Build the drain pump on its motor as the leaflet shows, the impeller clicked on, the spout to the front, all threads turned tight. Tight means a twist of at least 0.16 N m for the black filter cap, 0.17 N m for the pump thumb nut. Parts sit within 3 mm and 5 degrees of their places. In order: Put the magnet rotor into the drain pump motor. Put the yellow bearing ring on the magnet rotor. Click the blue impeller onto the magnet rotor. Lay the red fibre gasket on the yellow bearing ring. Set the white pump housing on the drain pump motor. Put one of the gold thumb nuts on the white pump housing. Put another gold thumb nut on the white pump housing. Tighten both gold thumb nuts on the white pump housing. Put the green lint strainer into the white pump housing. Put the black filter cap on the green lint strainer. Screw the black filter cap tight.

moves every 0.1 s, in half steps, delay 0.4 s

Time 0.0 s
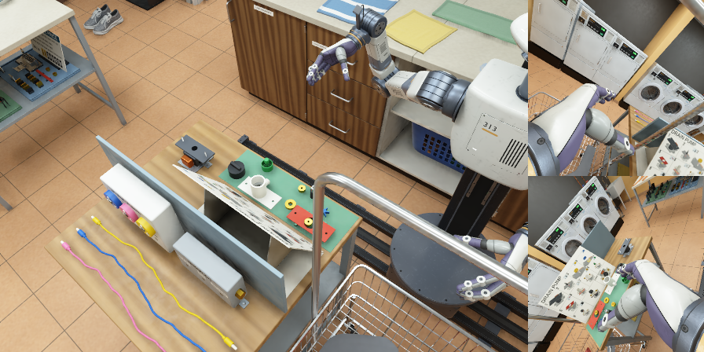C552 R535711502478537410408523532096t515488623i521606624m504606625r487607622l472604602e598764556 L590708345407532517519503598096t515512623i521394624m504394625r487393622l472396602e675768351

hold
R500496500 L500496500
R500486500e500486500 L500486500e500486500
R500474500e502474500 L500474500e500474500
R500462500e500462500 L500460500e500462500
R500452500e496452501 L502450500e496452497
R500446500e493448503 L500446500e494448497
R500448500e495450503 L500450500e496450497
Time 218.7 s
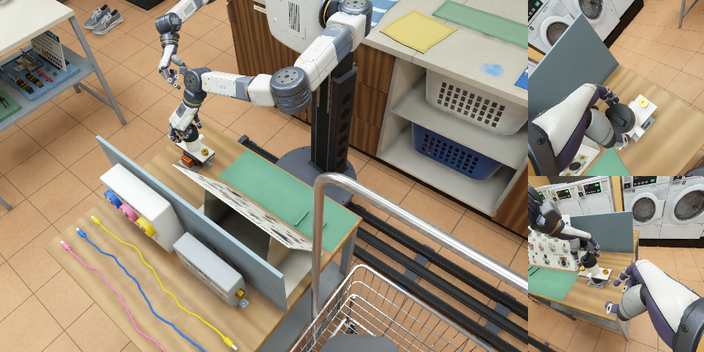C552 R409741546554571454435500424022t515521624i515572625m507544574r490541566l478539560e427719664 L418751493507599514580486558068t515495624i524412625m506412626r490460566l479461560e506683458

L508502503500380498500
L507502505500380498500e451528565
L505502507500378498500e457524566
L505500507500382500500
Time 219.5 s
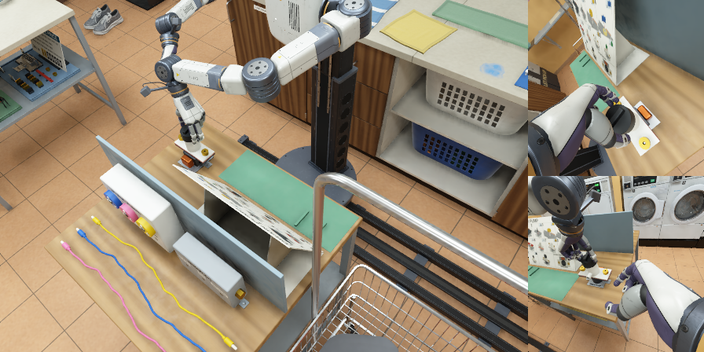C552 R409741546554571454435500424022t515521624i515572625m507544574r490541566l478539560e427719664 L419751493485599505431486571068t515495624i524411625m506412626r490460566l479461560e486690480

hold
Lt500490500i500509500m500510500
Lt500488500i500512500m500512500
Lt500501500i500512500m500511500
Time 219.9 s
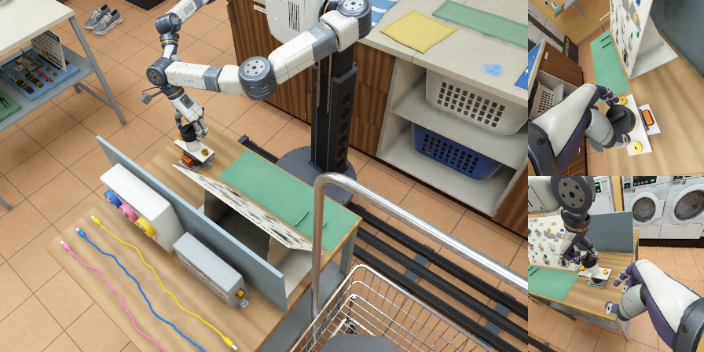C552 R409741546554571454435500424022t515521624i515572625m507544574r490541566l478539560e427719664 L420751493484599501415486551068t515495624i524412625m506412626r490460566l479461560e483693485

Lt500497500i500497500m500498499
Lt501489500i500498500m500499499r500500498l500500498
Lt501480498i499502499m500503498r500500497
L500500500500518498500t501479498i499506500m500506499l500500497
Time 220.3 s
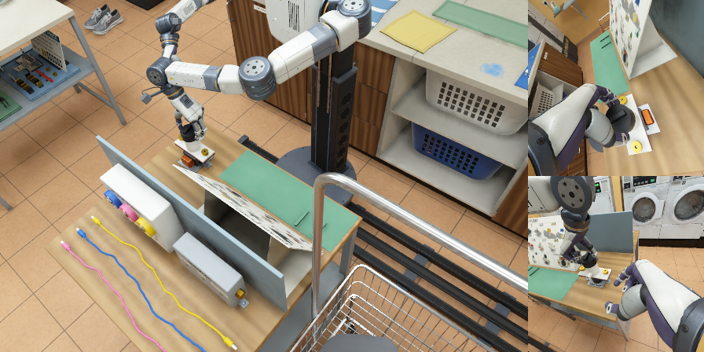C552 R409741546554571454435500424022t515521624i515572625m507544574r490541566l478539560e427719664 L419751493484599501415486551055t515491625i524421625m506421626r490460566l479461560e483693485

L499502494500562498500t501477497i499509499m500509498r500500497
L500502490500604500500t501478497i500510499m500510498r500500497l501500498e531476446
L500502490500622502500i500511499m500511498r500500497l501499498e541466434
L495502491500626500500r500500497l501499498e547464432
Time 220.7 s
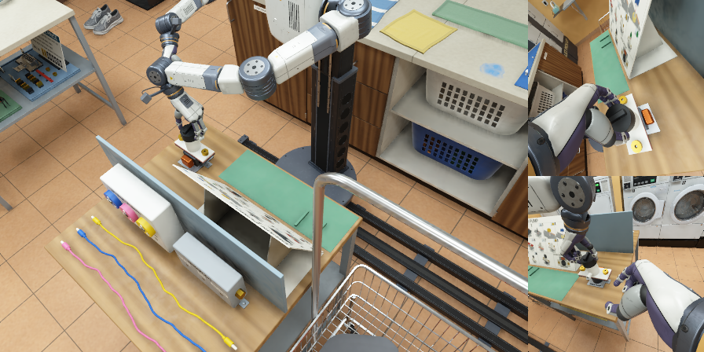C552 R409741546554571454435500424022t515521624i515572625m507544574r490541566l478539560e427719664 L419751494484599501416486552054t515489625i523420625m506421625r490460564l479461558e483693485

L493502493500628500500i499509499r500500497l500500498e553472433
L493502495500626500500t501477496l500500498e557474436
L492502497500626500500m500509498r499499498l500500498e558478442
L490502498500626500500e561486447
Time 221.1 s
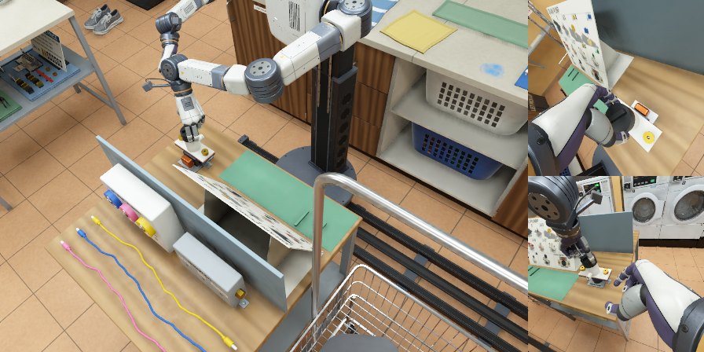C552 R409741546554571454435500424022t515521624i515572625m507544574r490541566l478539560e427719664 L419751493488599510459486590053t515489625i524421625m506421625r491460561l479460555e488689477

L492502501502624500500e551494457
L491502503502618500500r500499499l500499499e544490466
L493502503502606500500e530490478
L493502503502596500500
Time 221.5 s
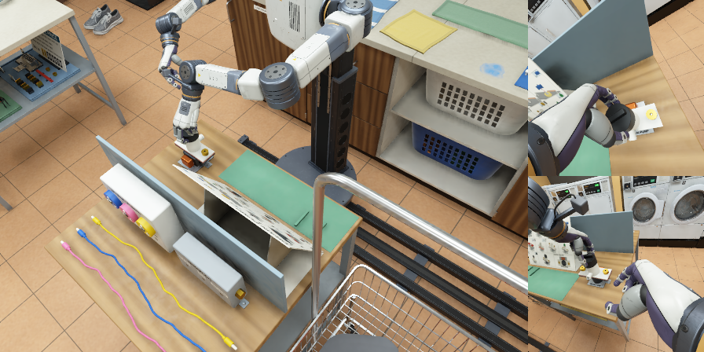C552 R409741546554571454435500424022t515521624i515572625m507544574r490541566l478539560e427719664 L418751493502599515554486583053t515489624i523421625m506422625r490460558l479460553e499683464

L495502505502590500500t501477497r500499499l500499499
L495502505502590500500
L497502506502590500500
L497502508500592500500
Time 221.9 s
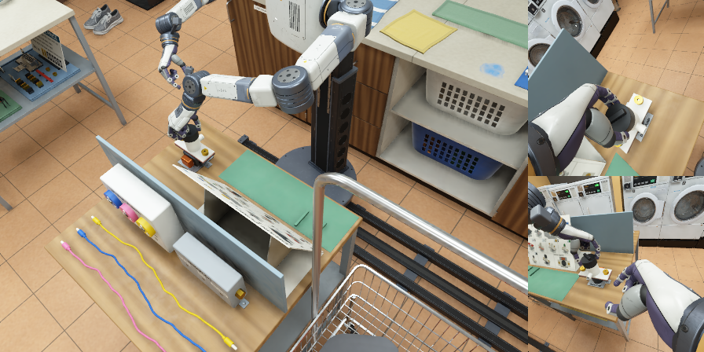C552 R409741546554571454435500424022t515521624i515572625m507544574r490541566l478539560e427719664 L418752493513599509597485519053t515489624i523421625m506422625r490459557l478459552e507681458

L499502508500596498500
L501502508500602498500e455542542
L503502509500610498500
L505502507500616498500
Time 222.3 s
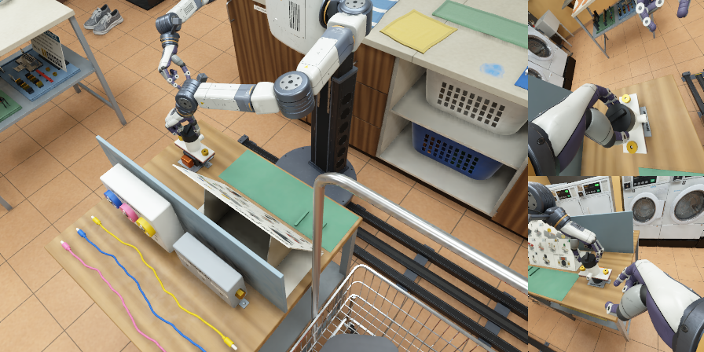C552 R409741546554571454435500424022t515521624i515572625m507544574r490541566l478539560e428718664 L418752494516599500590486458053t515489624i523421625m506422625r490458556l478458551e508686457

L505502507500624498500
L507502505500618498500
L505502505500578498500
hold
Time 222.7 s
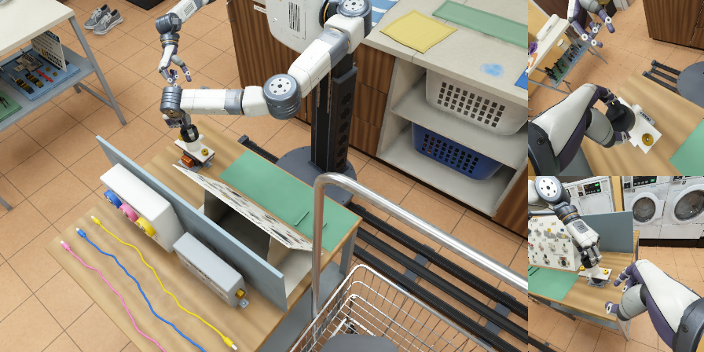C552 R409741546554571454435500424022t515521624i515572625m507544574r490541566l478539560e427719664 L418752494512599489539485409053t515489624i523421625m506422625r490458556l478458551e500693465

L501500504498506498500
hold
L501502504
L501502504498498498500t500488499i500504499m500504499e502494500
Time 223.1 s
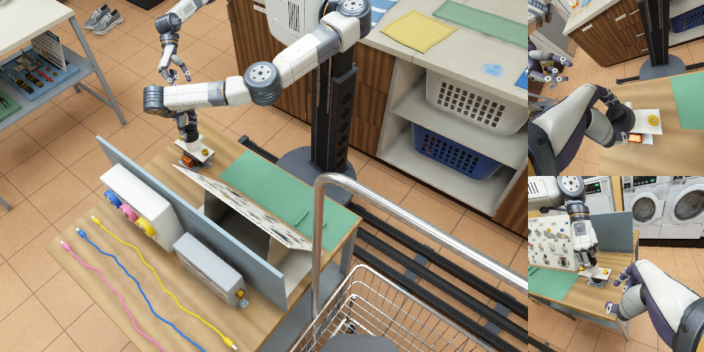C552 R409741546554571454435500424022t515521624i515572625m507544574r490541566l478539560e427719664 L418752495503599485474486404052t516489624i523422625m506422625r490458556l478458551e487693479

L501502504498494498500t501500500i500500501m500501500
L502502502498486500500t500502500i500498500m500498500
L500500502500476500500t500503500i500495500m500496500
L498500500500450500500t501505500i500491500m500490500r500501502l500501501
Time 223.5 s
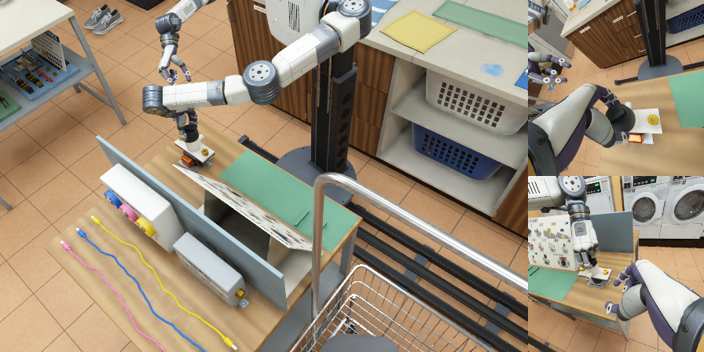C552 R409741546554571454435500424022t515521624i515572625m507544574r490541566l478539560e427719664 L418752495503599485474486405053t515489624i523422625m506422625r490458556l478458551e486693480

L496502499500414500500t501505500i500492500r500503503l501502505e554508438
L495500495500390500500t501503500r500501506l500501503
L495498493500384500500t500499500m500498501l501502506
L497498495500386502500r500500503e564488439
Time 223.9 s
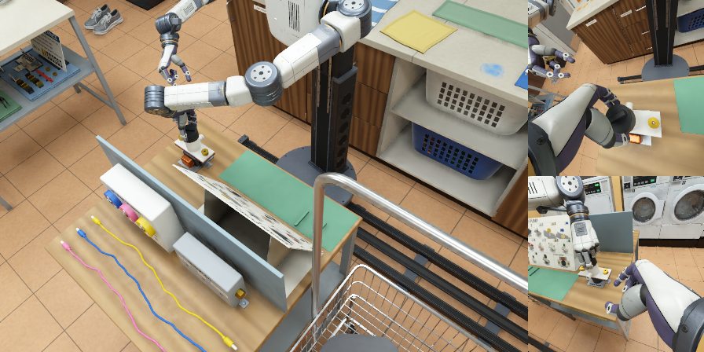C552 R409741546554571454435500424022t515521624i515572625m507544574r490541566l478539560e427719664 L418752495505599485486486402060t515494624i524418625m506419625r490458556l478458551e488692478

L497500495500394502500r500500502
L497498495500400502500r500500502l500500502
L499500496502404500500r500500502
L499500496502408500500r500500502
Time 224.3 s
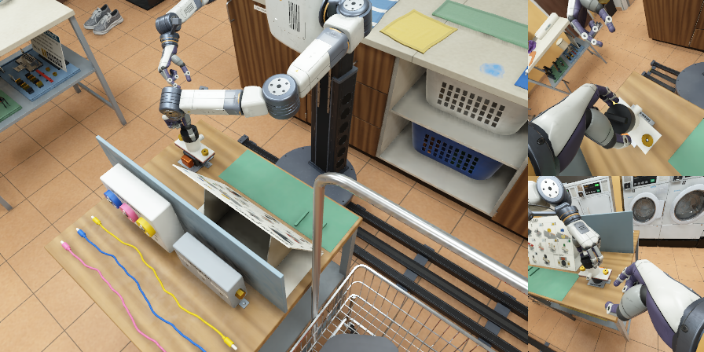C552 R409741546554571454435500424022t515521624i515572625m507544574r490541566l478539560e427719664 L418752494515599492557485419070t516497624i524412625m506412625r490460562l479460556e499694466

L501500494500410500500r500500502
L501500496500406500500
L501500494500402500500
L501500496500396500500
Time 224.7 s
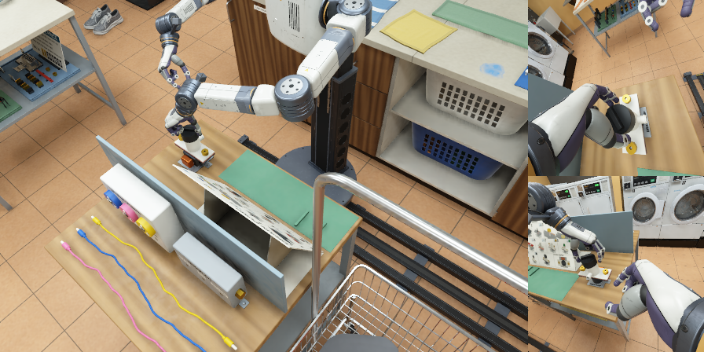C552 R409741546554571454435500424022t515521624i515572625m507544574r490541566l478539560e427719664 L417752494516599502593485468069t515496624i524412625m506412626r490460564l479461559e508689458

L503500496500386500500
L505500497498380500500
L507500497498378500500e444510548
L506500499500378500500
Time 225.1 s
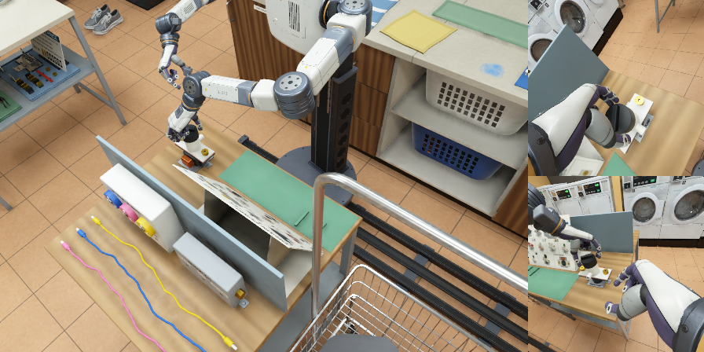C552 R409741546554571454435500424022t515521624i515572625m507544574r490541566l478539560e427719664 L418752493511599512590485540069t515496624i524412625m506412626r490460566l479461559e508686457

L506500501500378500500
L508500503500378498500e445526566
L509502506500380498500e449522567
L507502505500412498500
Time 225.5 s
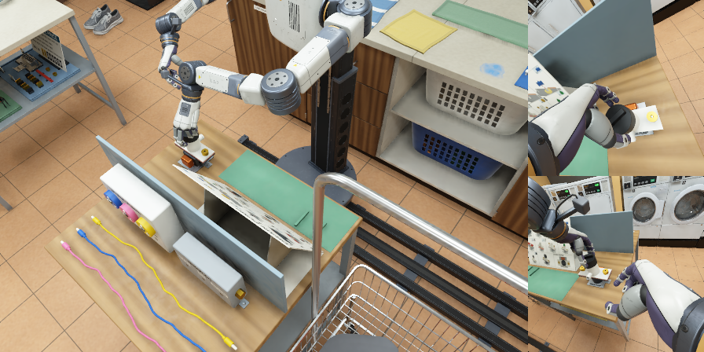C552 R409741546554571454435500424022t515521624i515572625m507544574r490541566l478539560e427719664 L418752492497599516531486594069t515496624i524412625m506412626r490460566l479461559e499689465

L503502505500460498500
hold
hold
L500500498500500500500
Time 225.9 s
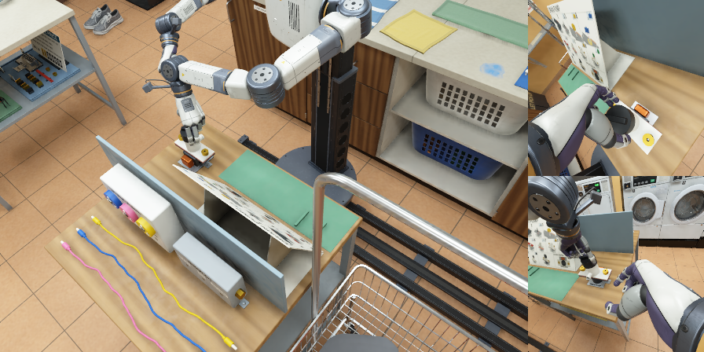C552 R409741546554571454435500424022t515521624i515572625m507544574r490541566l478539560e427719664 L419752493486599508451486586069t515496624i524412625m506412626r490460566l479461559e489693477

Lt500491500i500508500m500508500
Lt500488500i500512500m500512500
Lt500498500i500512500m500511500
Lt500494500i500499500m500499499r500500499
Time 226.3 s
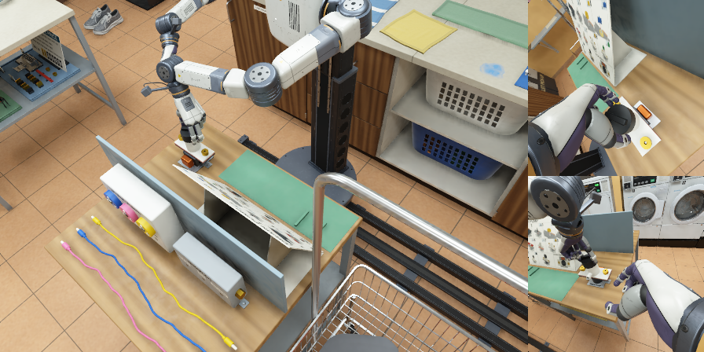C552 R409741546554571454435500424022t515521624i515572625m507544574r490541566l478539560e427719664 L419752493486599507443486581069t515496624i524412625m506412626r490460566l479461559e487694480

Lt501479498i499503500m500503498r500500497l500500498
Lt502462492i499510498m500511496
L500500498500514500500t503457489i499516497m500515495r500500497l501500497
L501500494500554500500t503457488i499520496m500518495r500500497
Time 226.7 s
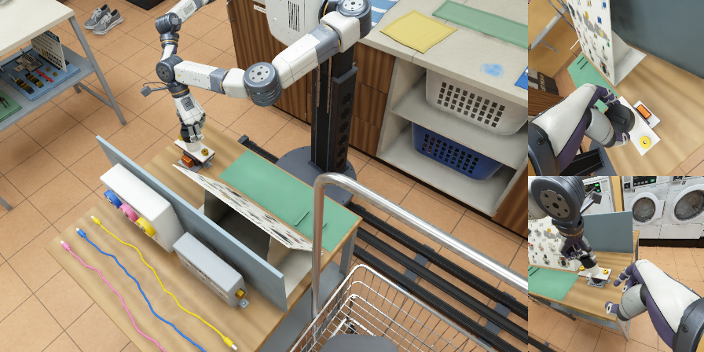C552 R409741546554571454435500424022t515521624i515572625m507544574r490541566l478539560e427719664 L419752493486599507442486581056t515492624i524422626m506421626r490460566l479461559e487694480

L500500490500594500500t502457487i498522495m500522494r500500497l501499498
L498500490500612500500t502459488i498521496m500521495r500500497l501499498e546474438
L495500491500616500500t502461490i498518497m500518496r500500497l500500498e552472437
L495500495500618500500t502465492i499515498m500515497l500500498e554470440
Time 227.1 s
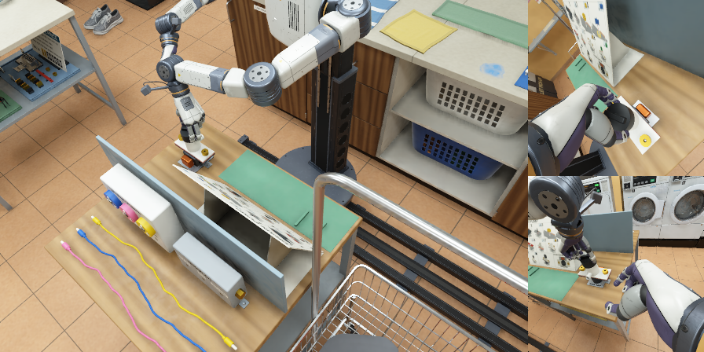C552 R409741547554571454435500424022t515521624i515572625m507544574r490541566l478539560e427719664 L419752494487599508449486585052t516487624i524421625m506420624r490460563l479461557e487694480

L495500495500616500500t501469493i499512498m500512497r500499497l500500498
L494500497500618500500t501473495i499510499m500510498l500499498
L494502499502616500500t500477496i499509499m500509498e549490461
L494502499502612500500t500478497r499499499l500499499
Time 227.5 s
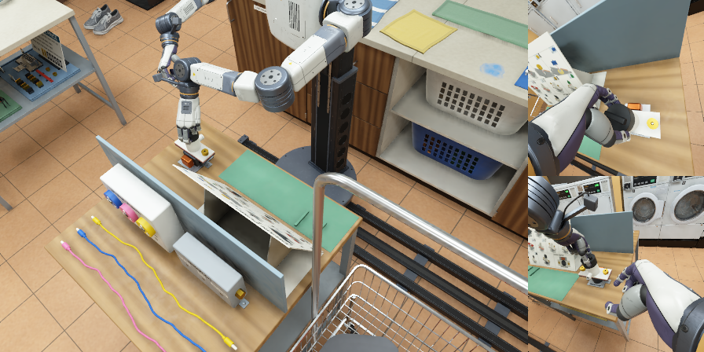C552 R409741546554571454435500424022t515521624i515572625m507544574r490541566l478539560e427718664 L418752493497599515522486596052t516488625i524422625m506422625r491460559l479460554e495690469

L496500501502604502500t500477497l500499499e530486478
L496500501502596502500t500474495i499511498m500511497r499499499
L496500501502592500500t501469494i499513498m500513497r500498499
L498500502502590500500t501465492i498515497m500514496
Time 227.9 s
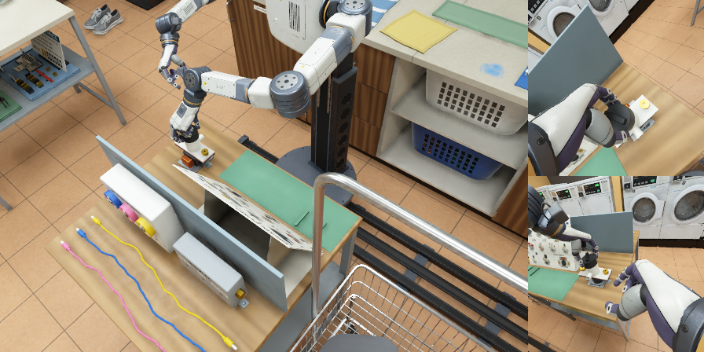C552 R409741546554571454435500424022t515521624i515572625m507544574r490541566l478539560e427719664 L418752493510599513586485549053t516489625i524421626m506421625r491459557l479459552e505687459

L497500504500590500500m499515496
L499500504500590500500t501465492
L499500504500596500500
L499500504502604500500e451518541
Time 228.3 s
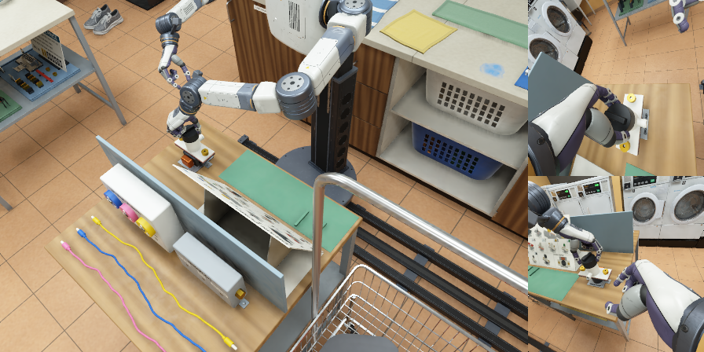C552 R409741546554571454435500424022t515521624i515572625m507544574r490541566l478539560e428719664 L418752494516599505598485485052t516489625i524422625m506422625r490457556l478458551e509686457

L501500504502594500500t501467493m500514497
L499500504502570500500
L499500504500548500500t500469494i499514498
L502500502500542500500
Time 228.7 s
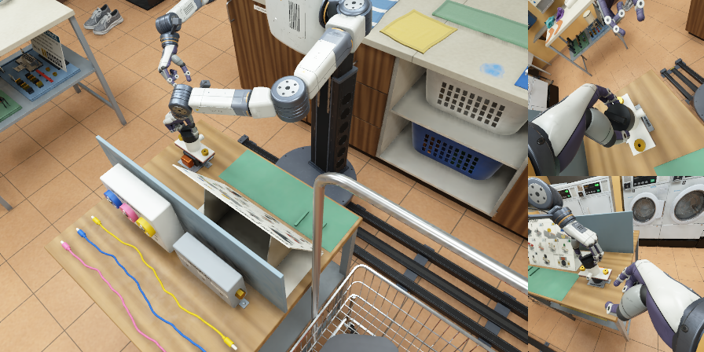C552 R409741546554571454435500424022t515521624i515572625m507544574r490541566l478539560e428719664 L418752494515599494569485429052t517488625i523421625m505422625r490457556l478458551e505692460

L502500502500540498500t497470494m501512497
L502500502498540498500
L502500502498540500500t496470494i500514498
L504500503500542500500
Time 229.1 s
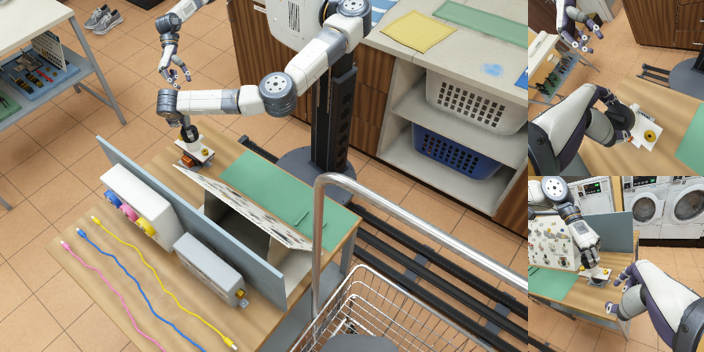C552 R409741546554571454435500424022t515521624i515572625m507544574r490541566l478539560e427719664 L418752494510599489530486406052t518488625i523421625m505422625r490457556l478458551e497694467

L504500503500542500500
L504500503498542498500e472484534
L504498503498532498500t492470494
L504498501
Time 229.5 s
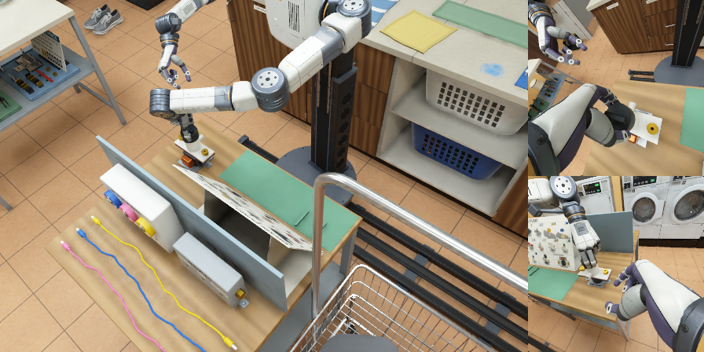C552 R409741546554571454435500424022t515521624i515572625m507544574r490541566l478539560e427719664 L418752494507599487503486401052t519488625i523421625m506422625r490457556l478458551e492693473

Lt489471493i499513498
hold
L502498502498504500500t488472494
Lt487471493
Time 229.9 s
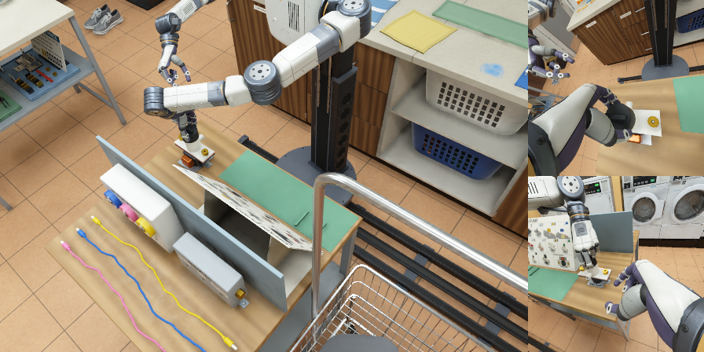C552 R409741546554571454435500424022t515521624i515572625m507544574r490541566l478539560e427719664 L418752494504599485481487403051t522488625i524421625m504423625r490457556l478458551e487692479

Lt493479497i500509499m501508498
Lt497494500i500503500m501502500
Lt500501500i500499500m500499500
Lt500503500i500496500m500497500
L502500500t499504500i500494500m500495500
Lt496508499i500490500m501488500r500501502l500501501
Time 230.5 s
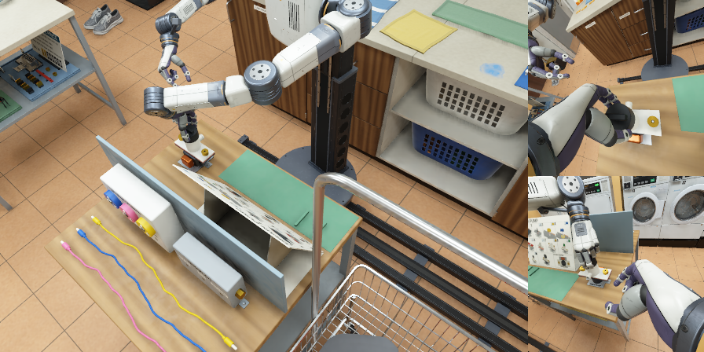C552 R409741546554571454435500424022t515521624i515572625m507544574r490541566l478539560e427719664 L418752494504599486481487403051t522488625i524421625m504422625r490457556l478458551e487692479

Lt493507499i500493500m502491500r500502506l501502505
Lt494503500r500502504l500502504
L500494500t497499500r500502507
L500472500l501502503
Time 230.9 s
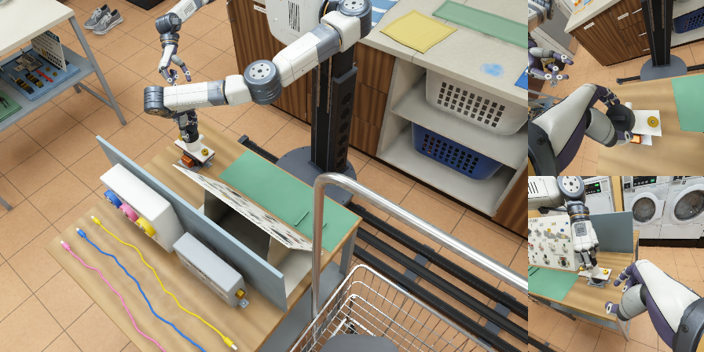C552 R409741546554571454435500424022t515521624i515572625m507544574r490541566l478539560e427719664 L419752495504599485479486403060t522493625i524417626m504418625r490457556l478458551e487691479

L500448500t499499500r500500504l501501503
L505438507500492500500r500500502
L510442512500480500500
L514454514500464500500r500500501l500500501
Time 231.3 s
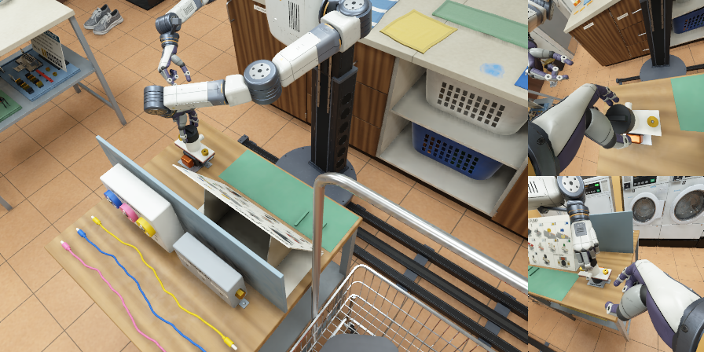C552 R409741546554571454435500424022t515521624i515572625m507544574r490541566l478539560e427719664 L419751495504599485479486403071t516497624i524411626m506410625r490460562l478461555e487691479

L514466516500452500500
L515474519502444500500e544488450
L517476521502442500500l500499501
L519478521500442500500
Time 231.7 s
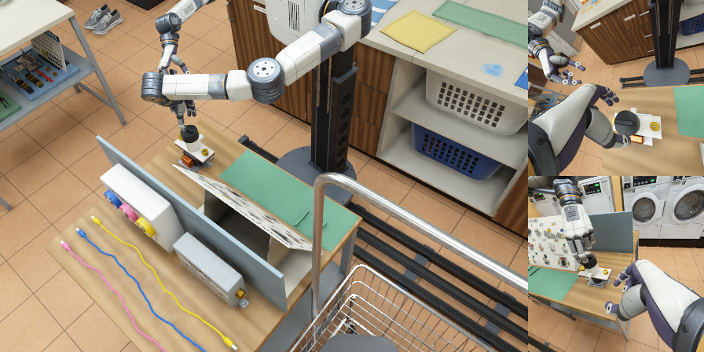C552 R409741546554571454435500424022t515521624i515572625m507544574r490541566l478539560e427719664 L420739496505599485488485402071t515496624i524411626m506410625r490460565l479462558e489687475

L521478523500442500500
L519478521502444500500
L517478521502448500500
L514482516500460500500e527474480
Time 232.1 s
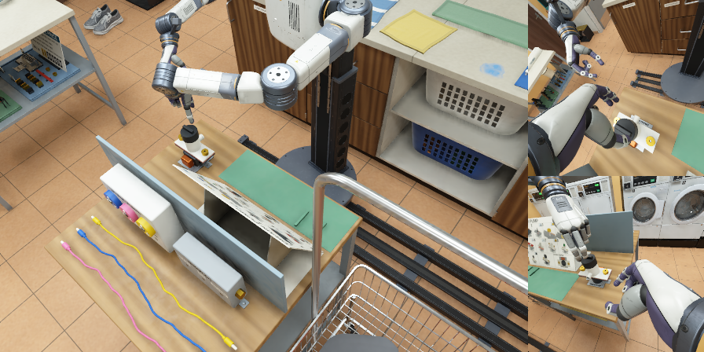C552 R409741546554571454435500424022t515521624i515572625m507544574r490541566l478539560e427719664 L423734500511599488526486405071t515496624i524411626m506410625r490460566l479461559e499684465

L510490512500472498500
L505494505500484498500
hold
hold
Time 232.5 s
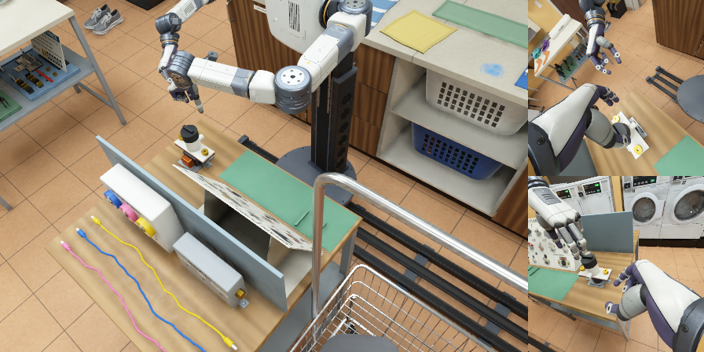C552 R409741546554571454435500424022t515521624i515572625m507544574r490541566l478539560e427719664 L427729505514599493560486421071t515496624i524411626m506410625r490460566l479461559e507681458

hold
hold
hold
hold
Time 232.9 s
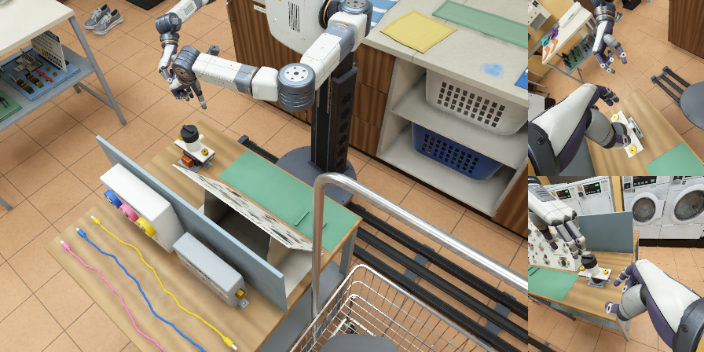C552 R409741546554571454435500424022t515521624i515572625m507544574r490541566l478539560e427719664 L428728506515599494567486427071t515496624i524411626m506410625r490460566l479461559e510678456

hold
hold
hold
hold
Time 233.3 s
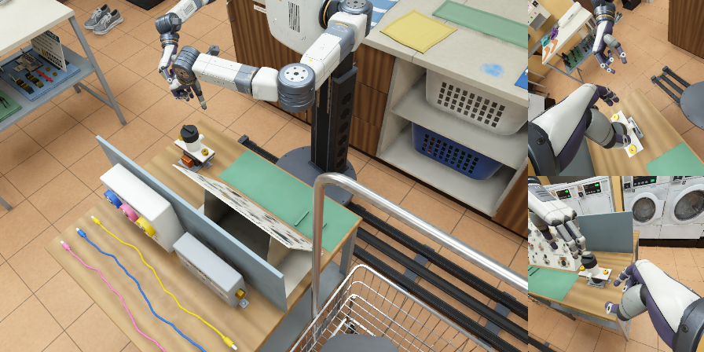C552 R409741546554571454435500424022t515521624i515572625m507544574r490541566l478539560e427719664 L428728506515599494567486427071t515496624i524411626m506410625r490460566l479461559e509678456

hold
hold
hold
hold
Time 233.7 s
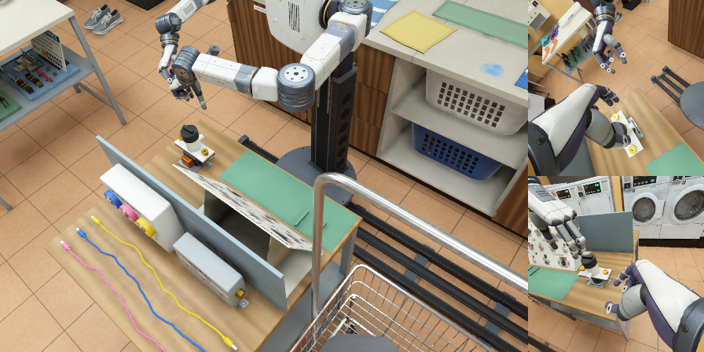C552 R409741546554571454435500424022t515521624i515572625m507544574r490541566l478539560e427719664 L428728506515599494567485427071t515496624i524411626m506410625r490460566l479461559e509678456

done
